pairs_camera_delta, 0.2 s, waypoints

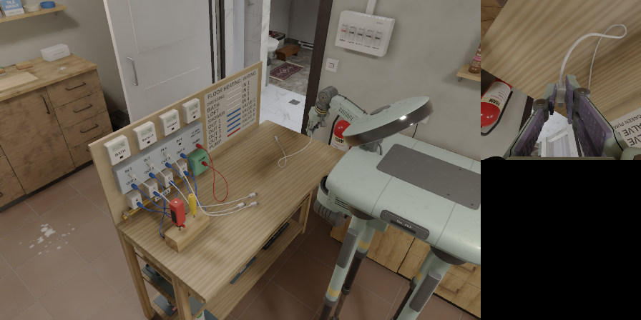R 365 -150 1729, -15 60 78, -98 1 -19, 13. Base. Camera 1919, 1 -79 -62

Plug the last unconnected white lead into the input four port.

position x=-23 y=+10 z=-57 rotation rx=-2.3 ry=-12.7 rz=-2.4 grip=-13 | base forward=+0 left=+0 turn_left=+0.0
